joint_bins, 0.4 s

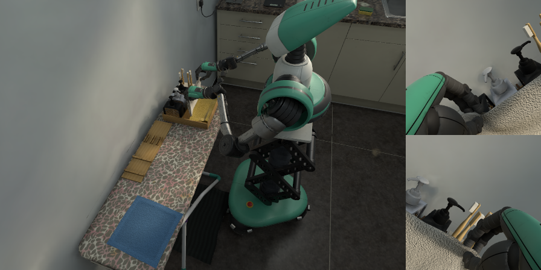R joints 16 70 -40 117 -5 -35 79, 520 -275 914, 47 7 -88, 88 4 48, 3, tips 18 42 122, 24 61 126, 7 60 125, -10 43 56, -22 41 51. L joints 37 10 -65 97 -23 -71 69, 522 -82 914, 47 -7 -88, -88 6 -47, 2, tips 16 -43 122, 23 -61 125, 7 -59 125, -10 -42 56, -22 -42 51. Torso joints 309. Base. Camera 82 941 1903, 22 -61 -76, -95 -29 -5

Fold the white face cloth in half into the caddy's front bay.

125 123 128 122 121 132 130 0 128 128 128 128 128 128 128 128 128 128 128 128 128 128 128 126 126 127 121 124 133 132 0 128 128 128 128 128 128 128 128 128 128 128 128 128 128 128 128 128 128 128
